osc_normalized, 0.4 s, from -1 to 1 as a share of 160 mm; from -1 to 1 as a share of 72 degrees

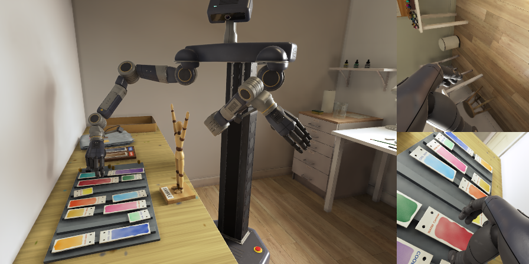R 485 -391 64, 2 2 -100, 68 73 3, 57, tips 15 11 125, 23 83 125, 6 82 126, -9 40 66, -21 39 60. L 200 341 276, -70 29 -65, -58 -76 29, 96, tips 15 12 123, 21 -106 124, 4 -106 125, -13 -107 122, -28 -104 102. Base. Camera 1071 516 533, -80 -53 -27, -55 83 1

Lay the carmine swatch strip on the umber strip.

[0.037, 0.041, -0.097, 0.000, -0.001, 0.016, -0.18, 0.000, 0.000, 0.000, 0.000, 0.000, 0.000, 0.000, 0.000, 0.000, 0.000, 0.000, 0.000, 0.000, 0.000, 0.000, -0.003, -0.001, 0.001, 0.000, 0.000, 0.000, -1.00, 0.000, 0.000, 0.000, 0.000, 0.000, 0.000, 0.000, 0.000, 0.000, 0.000, 0.000, 0.000, 0.000, 0.000, 0.000, 0.000, 0.000, 0.000]
